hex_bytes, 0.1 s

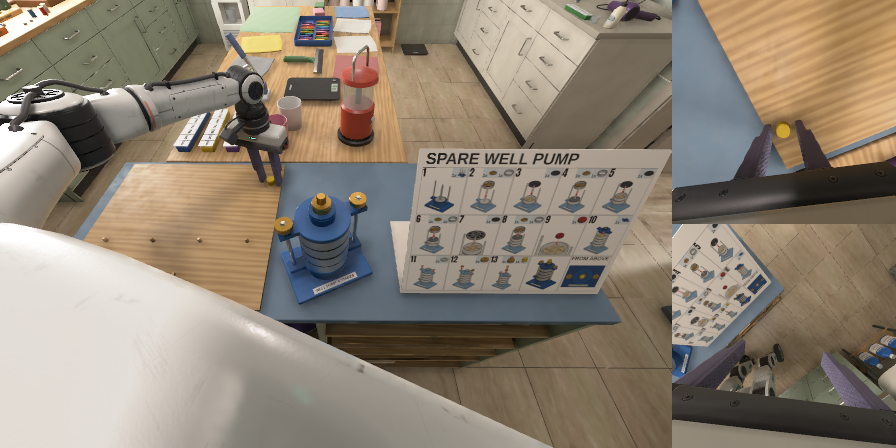R 481 164 41, 0 100 0, 62 0 -78, 128. L -184 520 529, 0 100 0, -96 0 29, 39. Base. Head 23 54. Camera 1365, 0 81 58, 100 0 0

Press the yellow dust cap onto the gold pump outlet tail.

800800800800800800000800800800800800800E5A800800800800800
